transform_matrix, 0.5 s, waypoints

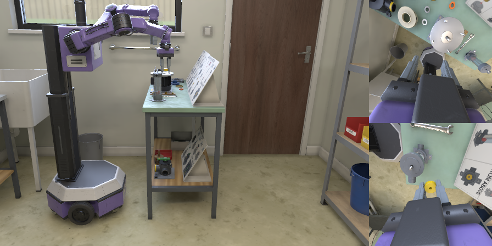R 547 -87 988, 0 0 -100, 96 27 0, 28. L 470 300 1117, 0 0 -100, 31 -95 0, 60. Base. Camera 511 -1913 1248, 8 95 -32, 100 -8 2
right matrix: -0.270 0.963 0.004 0.547 0.963 0.270 -0.003 -0.087 -0.004 0.003 -1.000 0.988; gripper: 0.028
left matrix: 0.951 0.310 -0.003 0.470 0.310 -0.951 0.001 0.300 -0.002 -0.002 -1.000 1.117; gripper: 0.060
base: 0.000 0.000 0.000

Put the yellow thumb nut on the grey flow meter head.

right matrix: -0.724 0.689 0.001 0.499 0.689 0.724 -0.003 -0.048 -0.003 -0.001 -1.000 1.000; gripper: 0.000
left matrix: 0.951 0.310 -0.002 0.470 0.310 -0.951 0.001 0.300 -0.002 -0.002 -1.000 1.117
